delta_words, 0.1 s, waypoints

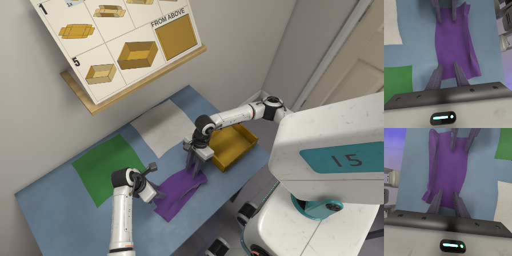R 19 947 387, -17 93 -33, -65 14 75, 33. L -112 946 296, 34 93 13, 65 -14 -75, 34. Base. Camera 969, 2 84 54, 100 -2 0

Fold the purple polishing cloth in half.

R up 1 L right 0 B499500500
